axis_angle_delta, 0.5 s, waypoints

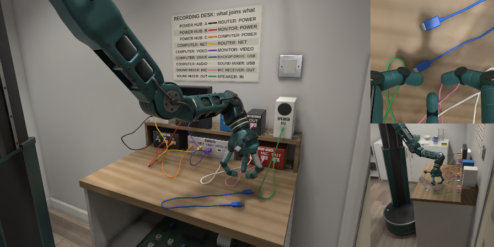R 498 218 58, 0 -1 -100, -54 84 -1, 31, tips 0 -23 137, 20 12 137, -21 12 137. Base. Camera 261 -478 430, 8 96 -26, 100 -8 -2

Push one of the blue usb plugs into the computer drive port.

position: 0.0 0.0 0.0; rotation: 0.30 -0.91 0.30 0.2; gripper: 3.0; thumb: 0.0 0.0 0.0; index: 0.0 0.0 0.0; middle: 0.0 0.0 0.0
base: 0.0 0.0 0.0
